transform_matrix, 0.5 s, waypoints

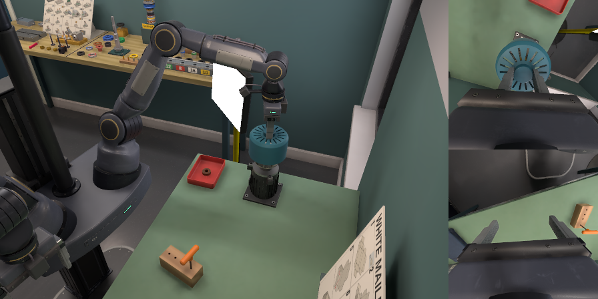R 318 -289 1081, 0 0 -100, 0 100 0, 110. L 494 426 1102, 0 0 -100, -46 89 0, 39. Camera 841 -414 1751, -41 66 -63, 85 52 0
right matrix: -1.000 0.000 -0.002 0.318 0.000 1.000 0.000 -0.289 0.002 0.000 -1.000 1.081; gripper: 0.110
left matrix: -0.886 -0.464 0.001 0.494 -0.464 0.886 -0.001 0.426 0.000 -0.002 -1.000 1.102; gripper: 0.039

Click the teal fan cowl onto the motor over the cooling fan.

right matrix: -1.000 0.000 -0.001 0.318 0.000 1.000 0.000 -0.289 0.001 0.000 -1.000 1.081
left matrix: -0.886 -0.464 0.000 0.494 -0.464 0.886 0.000 0.426 0.000 0.000 -1.000 1.057; gripper: 0.000
